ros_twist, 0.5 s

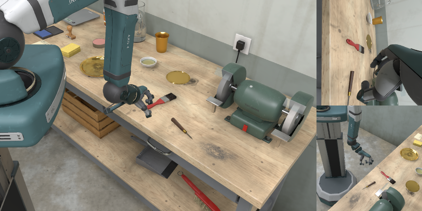R 385 351 121, 57 1 -82, 12 99 10, 24, tips 16 20 107, 16 74 107, 6 43 74. Camera 334 -556 856, 6 78 -62, 100 -5 3

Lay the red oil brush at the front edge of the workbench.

twist: {linear: {x: 0.035, y: 0.213, z: -0.016}, angular: {x: -0.09, y: -0.35, z: 0.45}}
gripper: {position: 0.025}
thumb: {thumb_x: -0.001, thumb_y: -0.005, thumb_z: 0.001}
index: {index_x: -0.001, index_y: 0.007, index_z: 0.002}
middle: {middle_x: 0.000, middle_y: 0.000, middle_z: 0.002}
